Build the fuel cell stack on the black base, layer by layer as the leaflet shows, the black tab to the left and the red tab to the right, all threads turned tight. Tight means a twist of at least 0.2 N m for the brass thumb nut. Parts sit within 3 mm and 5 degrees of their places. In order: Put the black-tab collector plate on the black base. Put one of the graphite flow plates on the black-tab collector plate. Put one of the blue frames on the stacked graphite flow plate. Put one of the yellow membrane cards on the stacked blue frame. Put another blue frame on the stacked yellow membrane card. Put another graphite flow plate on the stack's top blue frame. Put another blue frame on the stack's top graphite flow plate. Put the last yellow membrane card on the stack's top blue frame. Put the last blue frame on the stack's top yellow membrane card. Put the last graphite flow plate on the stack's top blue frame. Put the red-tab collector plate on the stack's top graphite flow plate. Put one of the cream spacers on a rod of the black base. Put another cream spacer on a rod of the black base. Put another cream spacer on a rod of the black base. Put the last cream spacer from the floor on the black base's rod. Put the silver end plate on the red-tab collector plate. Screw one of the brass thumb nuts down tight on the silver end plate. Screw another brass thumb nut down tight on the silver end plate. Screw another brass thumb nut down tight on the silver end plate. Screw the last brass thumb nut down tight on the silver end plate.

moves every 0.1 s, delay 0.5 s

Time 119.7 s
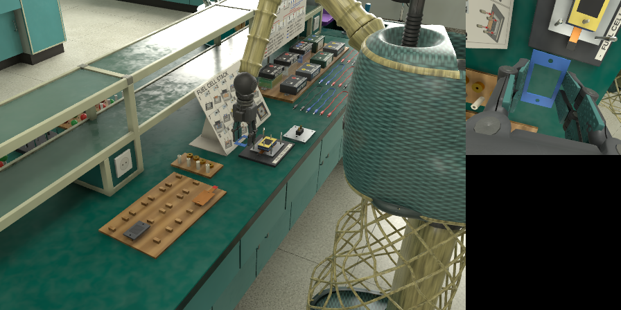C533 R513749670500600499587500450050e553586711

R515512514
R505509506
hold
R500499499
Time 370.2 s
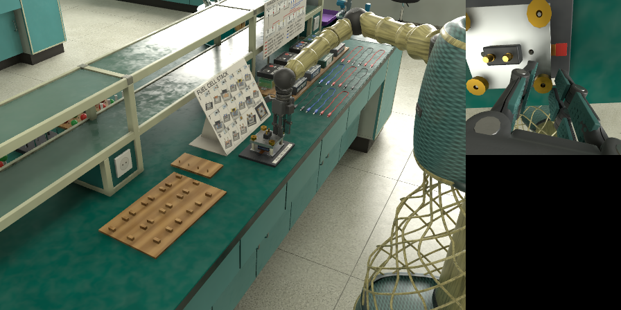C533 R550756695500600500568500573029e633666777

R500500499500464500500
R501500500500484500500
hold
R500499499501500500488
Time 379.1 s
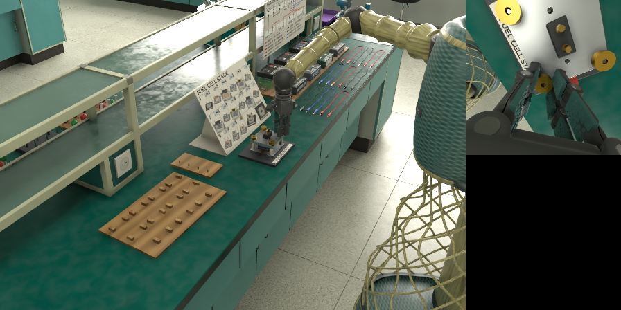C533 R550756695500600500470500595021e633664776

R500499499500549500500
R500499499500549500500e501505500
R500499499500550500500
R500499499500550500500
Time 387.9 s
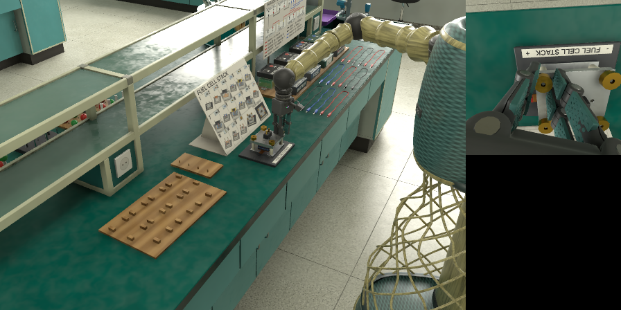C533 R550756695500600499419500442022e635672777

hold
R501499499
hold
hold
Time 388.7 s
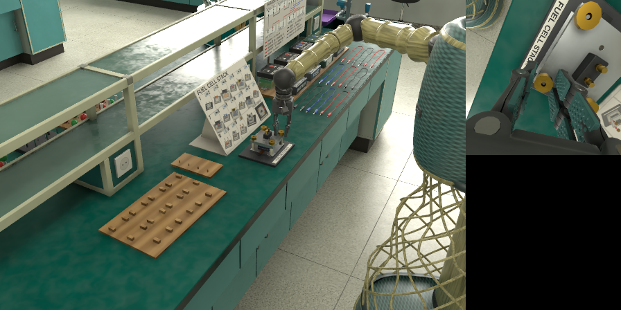C533 R550756695500600500404500526029e635673777

R500455499500500500530e504488503
R500452499e504488503
R500453500500500499517e500485501
R500462500e500487501
R500474499e499492500
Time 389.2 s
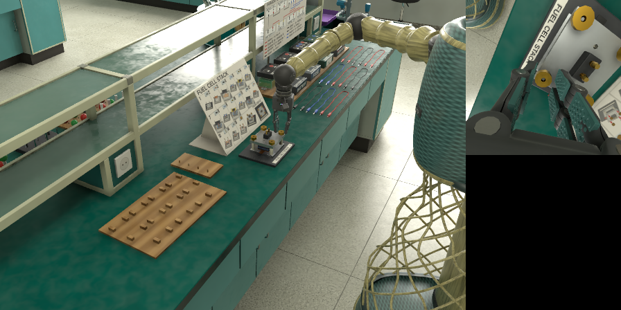C533 R550750695500600500403500526031e636671778

R501487499e500498500
hold
hold
hold
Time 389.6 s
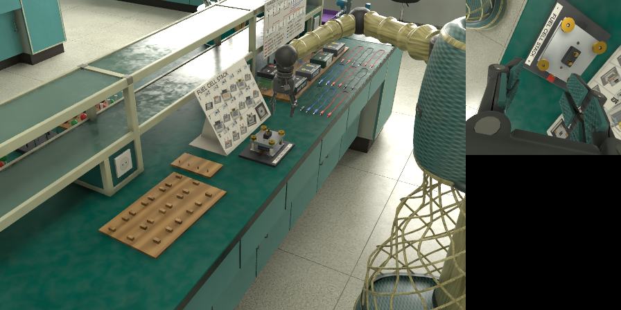C533 R550730695500600499403500526070e637665779

hold
R500499499
hold
hold
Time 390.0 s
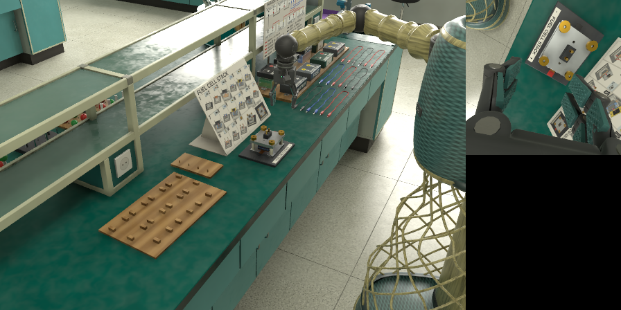C533 R550723695500600499404501526070e637663779

hold
hold
hold
hold
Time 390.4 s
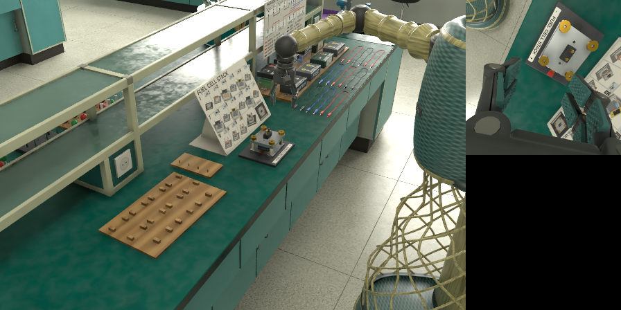C533 R550723695501600499403501526070e637663779

hold
hold
hold
hold
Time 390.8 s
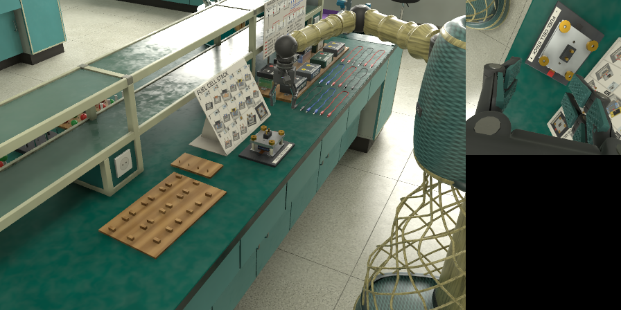C533 R550723695501600499403501526070e637663779

done
